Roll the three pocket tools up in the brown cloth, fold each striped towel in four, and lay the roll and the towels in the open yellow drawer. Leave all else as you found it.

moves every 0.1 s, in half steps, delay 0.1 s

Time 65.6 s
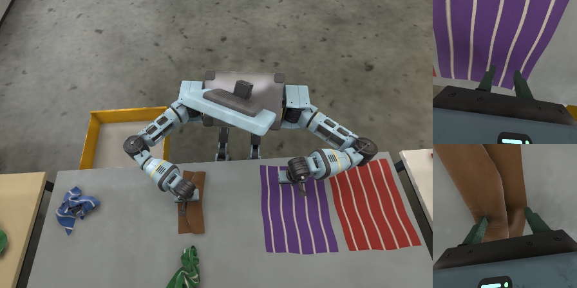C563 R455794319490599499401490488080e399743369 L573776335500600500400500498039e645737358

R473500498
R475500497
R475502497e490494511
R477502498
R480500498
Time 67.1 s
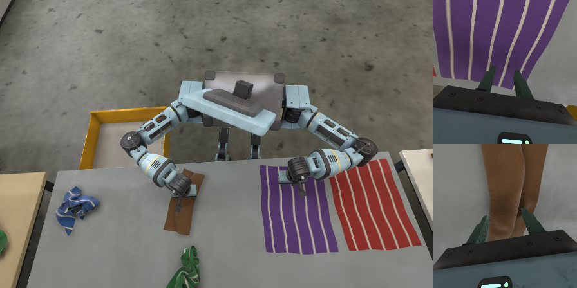C563 R459783324497600499400497492062e398739370 L573776335500600500400500498039e645737358

R529476512501502494494e509486492
Re502494499
R501500502500500500494
hold
R500502500500500500494
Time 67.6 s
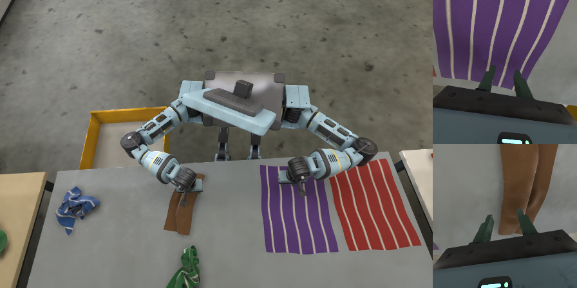C563 R464779327500600500400499493050e399737369 L573776335500600500400500498039e645737358

hold
R499500498500500500496
B500498499
B500494494
R498500501 B501488488
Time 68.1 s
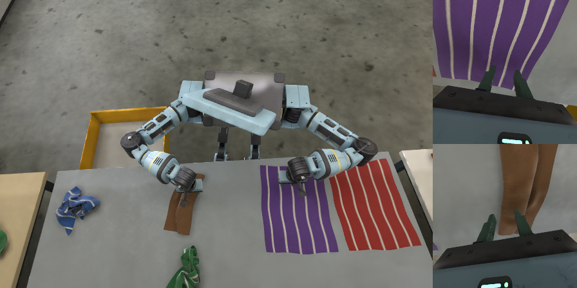C563 R464779327499600500400499493040e398737369 L572776335500600500400500498039e643737357

B502481481
B503475476
B504470472
B504467469
B504466467
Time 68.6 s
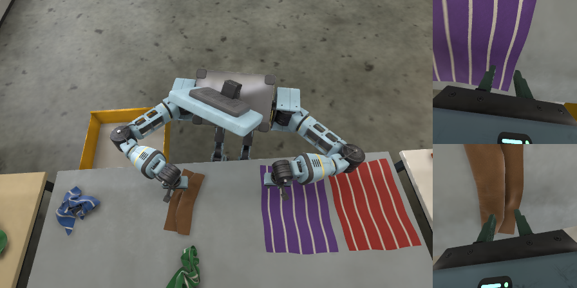C563 R442779332499600500400499502040e378737381 L550776331500600500400500506039e621737346

B503466467
B503466468
B503468470
B503472473
B503477477
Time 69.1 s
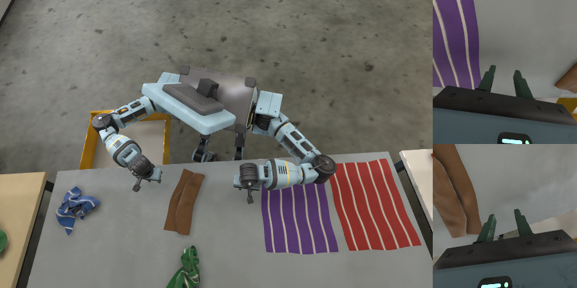C563 R411779343500600500401500514040e354737399 L518775329500600500402500518039e591737336

B502483482
B501489489
B501495495
hold
hold
